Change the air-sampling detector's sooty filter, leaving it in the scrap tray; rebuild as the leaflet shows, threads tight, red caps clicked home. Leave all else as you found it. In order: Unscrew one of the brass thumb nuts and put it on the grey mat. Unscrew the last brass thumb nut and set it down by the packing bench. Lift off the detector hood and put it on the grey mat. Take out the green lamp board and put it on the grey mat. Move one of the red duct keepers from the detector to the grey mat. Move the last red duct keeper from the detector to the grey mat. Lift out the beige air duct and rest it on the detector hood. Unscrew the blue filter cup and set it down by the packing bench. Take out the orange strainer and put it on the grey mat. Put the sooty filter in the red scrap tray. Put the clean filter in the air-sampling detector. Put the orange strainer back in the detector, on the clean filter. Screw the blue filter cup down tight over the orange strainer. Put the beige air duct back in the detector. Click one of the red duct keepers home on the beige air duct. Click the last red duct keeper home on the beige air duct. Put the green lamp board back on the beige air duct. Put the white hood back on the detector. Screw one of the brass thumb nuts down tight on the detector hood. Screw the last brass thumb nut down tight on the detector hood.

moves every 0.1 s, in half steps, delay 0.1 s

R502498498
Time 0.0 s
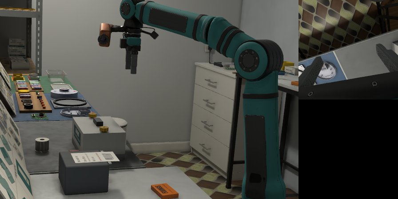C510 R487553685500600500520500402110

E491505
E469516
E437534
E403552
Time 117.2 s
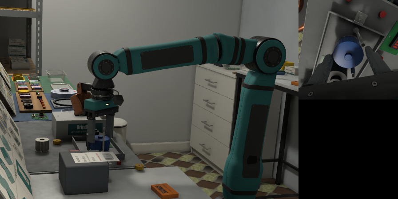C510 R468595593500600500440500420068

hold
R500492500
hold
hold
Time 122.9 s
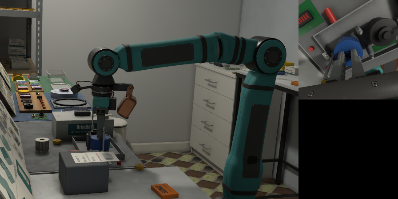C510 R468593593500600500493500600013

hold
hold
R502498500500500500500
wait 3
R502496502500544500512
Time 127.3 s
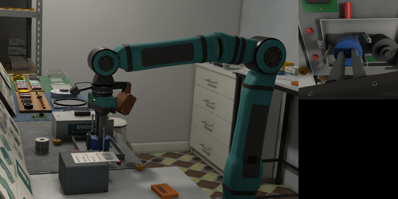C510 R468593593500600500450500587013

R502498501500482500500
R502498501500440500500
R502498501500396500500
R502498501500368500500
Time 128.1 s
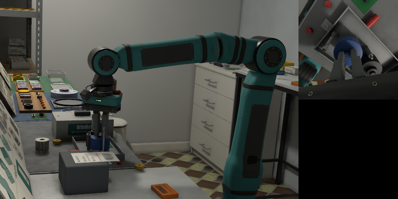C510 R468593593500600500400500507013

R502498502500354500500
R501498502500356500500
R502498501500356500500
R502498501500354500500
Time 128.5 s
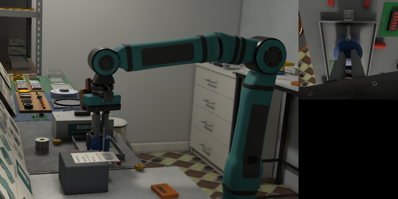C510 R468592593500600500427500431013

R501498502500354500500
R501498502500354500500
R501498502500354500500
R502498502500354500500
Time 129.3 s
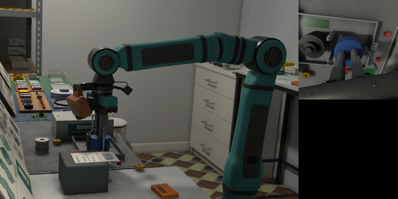C510 R468592593500600500575500434013

R501498502500354500500
R503496501500354500500
R502496502500354500500
R502496502500354500500
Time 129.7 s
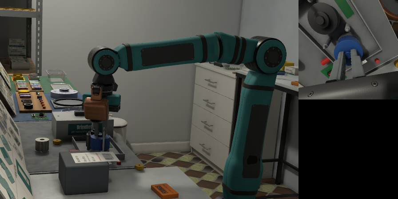C510 R468592593500600500599500510013

R502494502500354500500
R501494503500354500500
R502494501500354500500
R501492501500356500500
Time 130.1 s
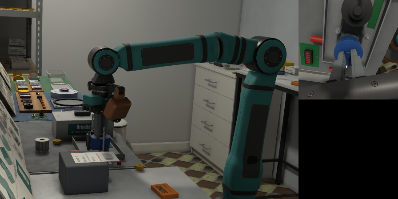C510 R468592593500600500559500581013

R501492502500372500500
R501492502500414500500
hold
hold
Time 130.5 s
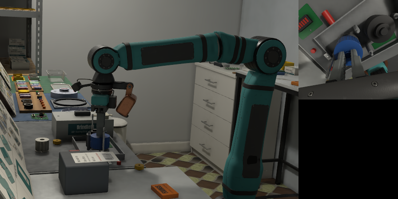C510 R468591593500600500498500600013

hold
hold
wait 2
R502480500
R502460500
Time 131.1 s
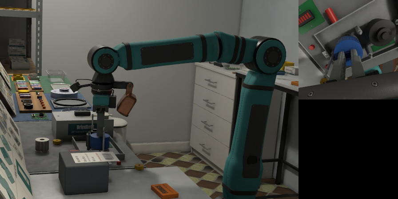C510 R468591593501600500495500600013

R502428500
R504404500
R509392488500506500500
R515394473500514500500
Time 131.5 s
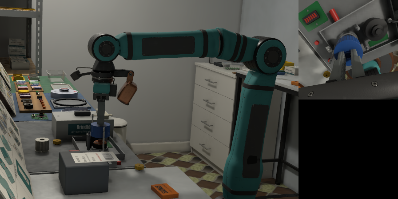C510 R468578593500600500495500600013

R528418445500528500500
R542448419500540500500
R552474397500552500500
R557492385500558500500
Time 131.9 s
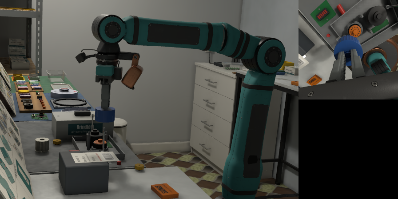C510 R474567582500600501515499599013

R559508382498560500500
R556528385498558500500
R550558403498548501500
R539586424497538499500
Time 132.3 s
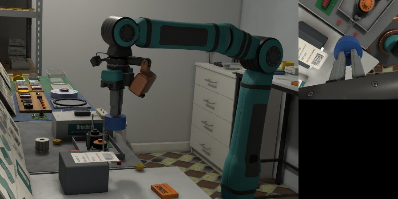C510 R482570563500600501546499589013

R525606453497524499500
R514612476
R507602493
R504586499
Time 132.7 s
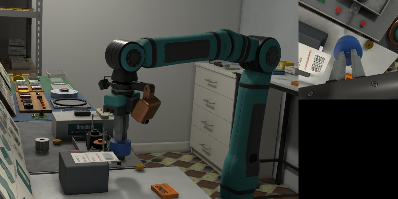C510 R485588557500600500555500583013

R503564501
R503546501
R501530502
R501518502
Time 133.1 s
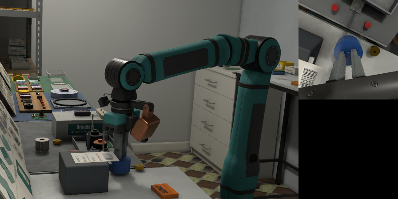C510 R486598557500600500555500583013

R501508502
hold
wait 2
R503498501500500500512
hold
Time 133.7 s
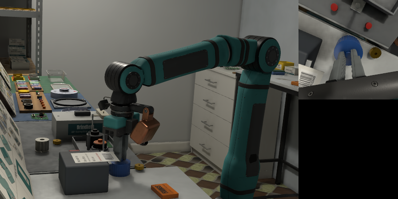C510 R485598557500600500555500583015

hold
hold
R501498502
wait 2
R501480502
R501458502
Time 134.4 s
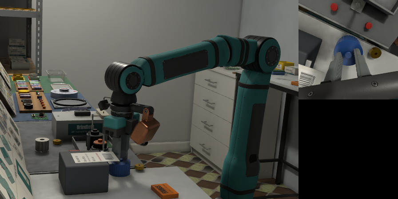C510 R486598557500600500555500583025

R498424508500502500500
R494402521500504500500
R481396547500506500500
R467406573500510500500
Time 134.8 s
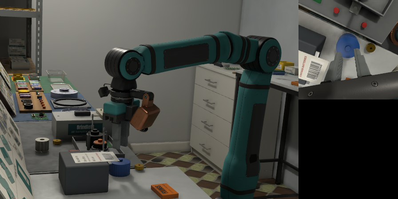C510 R484585559500600500557500582025

R454434599500514500500
R447462616500516500500
R444490623501516502500
R444510624501516502500
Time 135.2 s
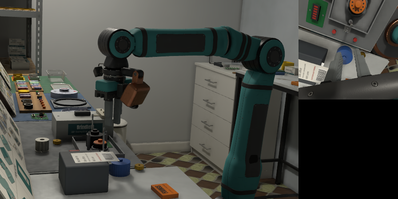C510 R476576576501600499563500578025

R452540609503514500500
R462566588503512500500
R475582557
R486582532501504501500
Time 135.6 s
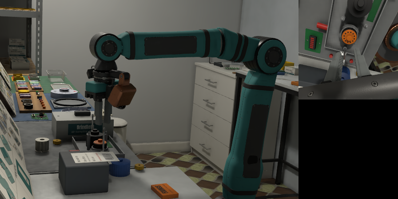C510 R469585592501600500568500573025

R497568514
R500552506
R503534503
R501520501
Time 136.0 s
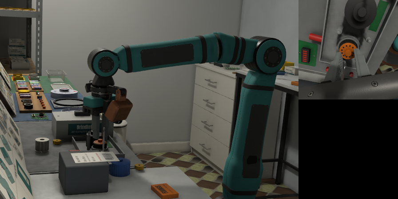C510 R468595593500600500569500573025

R503510500
hold
hold
R503498500500500500475
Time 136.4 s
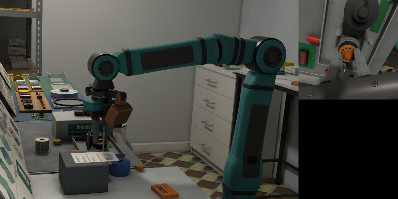C510 R468596593500600500569500573025

hold
hold
R500498500
hold
hold
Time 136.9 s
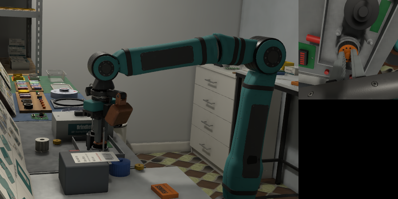C510 R468596593500600500569500573013

hold
hold
R503480500
R501458501
R499424501
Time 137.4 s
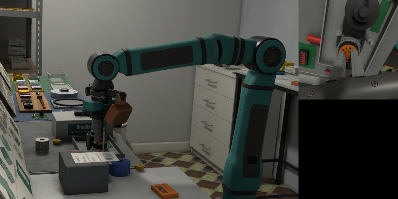C510 R468595593500600500569500573013

R491400503500496500500
R463394505500486500500
R433404508500472500500
R399440511500460500500
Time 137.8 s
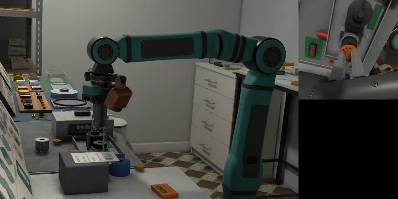C510 R465580594500600500566500575013

R381480513500454500500
R388532513501456502500
R408574511501464502500
R443604508501476502500
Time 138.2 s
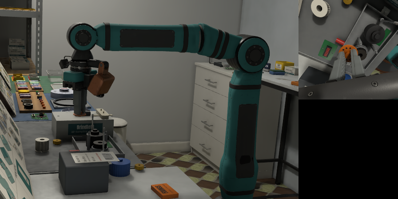C510 R447578595501600500546500589013

R473614504
R492608501
R501592502
R503570501
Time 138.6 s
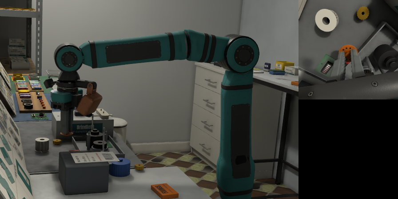C510 R441596596500600500539500592013

R503550501
R502532499
R502520499
hold
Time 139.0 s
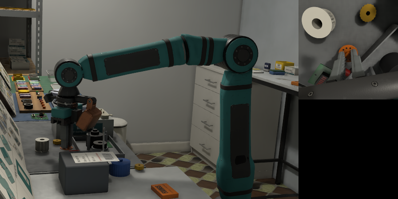C510 R441605596500600500539500592013

hold
hold
hold
R503498501500500500513
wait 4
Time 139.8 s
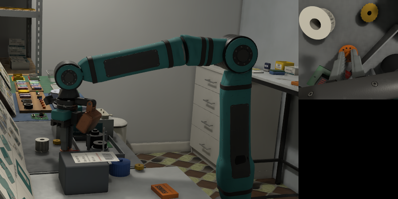C510 R441605596500600500539500592019

hold
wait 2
R500480500
R500458500
R500424500
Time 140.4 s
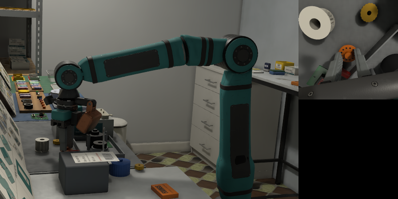C510 R441604596500600500539500592026

R504398500500502500500
R517380499500512500500
R533376497500528500528
R565396493500558500500
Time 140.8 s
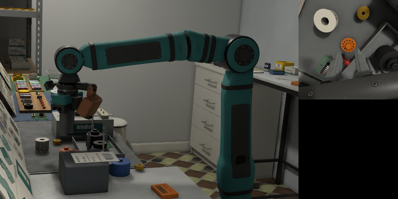C510 R442588596500600500542500591026

R596428491500586500500
R617474489500606500500
R618514489500608500500
R596558491500588500500
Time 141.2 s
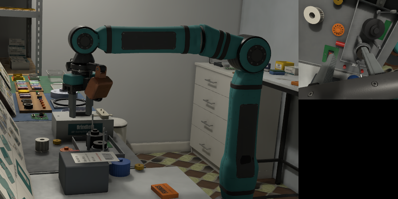C510 R457578595500600500579500562054

R567586494500562500500
R535594497498534499500
R518586498
R506566500
